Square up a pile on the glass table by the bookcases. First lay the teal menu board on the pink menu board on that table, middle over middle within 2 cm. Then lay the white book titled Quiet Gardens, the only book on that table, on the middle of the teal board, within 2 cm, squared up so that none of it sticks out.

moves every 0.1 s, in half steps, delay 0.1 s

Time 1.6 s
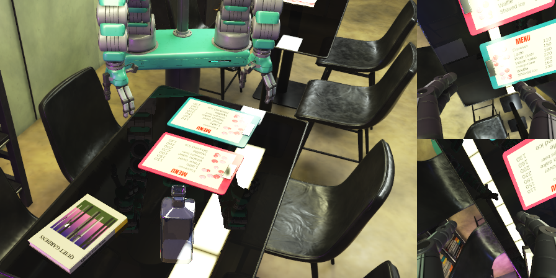C538 R441725579499600500567500426105t500438645i512560647m488560647e435614626 L559716597500600500428500570105t500562646i512440647m488440647e557610649

R555534574501540498500 L510546506500536500500
R555532571501540498500 L509548508500536500500
R554536572501538498500 L510548506500536500500
R554536572500538500500 L510546506498536499500
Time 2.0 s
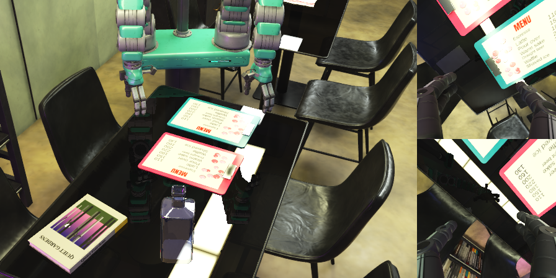C538 R453732594500600500543500410105t500438645i512561647m488561647e447614634 L561726598500600500449500586105t500562646i512439647m488439647e561615647

R555534571500538500500 L510546506500536500500
R554534570501538498500 L512546505500536500500
R552534565501538498500 L512546505500536500500
R549534563501540498500 L510546506497536500500
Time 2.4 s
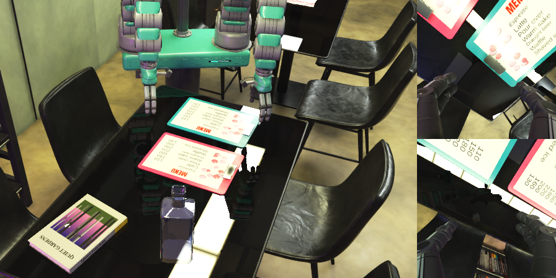C538 R464739609499600499516499401105t500438645i512561647m488561647e459615642 L563735599500600500473500596105t500562646i512439647m488439647e564621645

R545534562501540498500 L509544508500536500500
R543532555498538499500 L508542506500536500500
R540534555501538498500 L507540504498536499500
R538532551501538498500 L507538504497536500500
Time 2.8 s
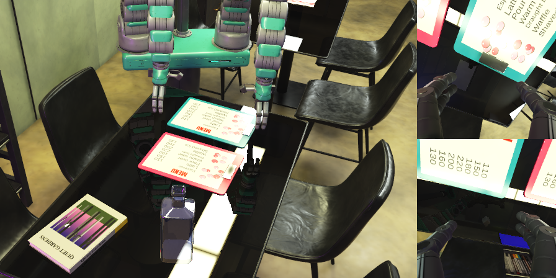C538 R472746620500600499491499400105t500438645i512561647m488561647e470619648 L565744600500600501496499600105t500562646i512439647m488439647e568627643

R533528541500538500500 L507536504500534500500
R527526536500536500500 L506534502500532500500
R521524531501528498500 L504530501500526500500
R519522524501520498500 L504526501500518500500
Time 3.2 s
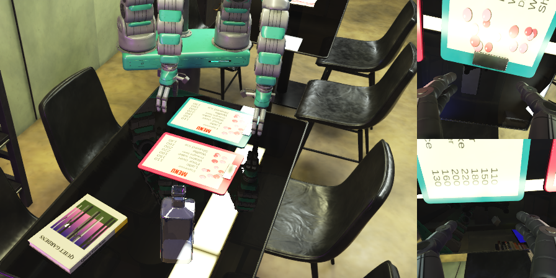C538 R480752630500600499462499407105t500438645i512561647m488561647e479623652 L566752601500600500524500597105t500562646i512439647m488439647e571632641

R512516513500510500500 L502518501500510500500
R506506505500504500500
R502500501
hold
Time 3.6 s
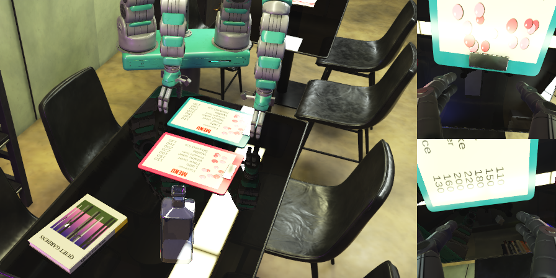C538 R482755633500600500456500410105t500438645i512561647m488561647e482625653 L567755601500600500530500595105t500562646i512439647m488439647e571635639

hold
R504510498 L500510500
R510526498 L501526498
R510532498 L501534498500502500500
R505528497 L500528500
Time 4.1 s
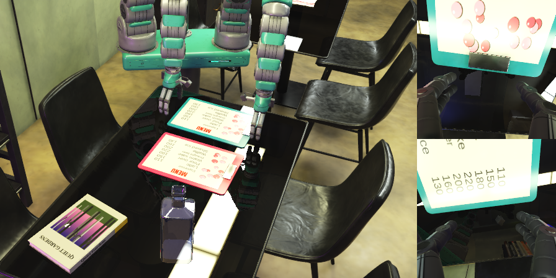C538 R483758632500600500456500410105t500438645i512561647m488561647e483627651 L567758601500600500530500595105t500562646i512439647m488439647e571637638

R503518497 L499516502
L500508500
hold
hold
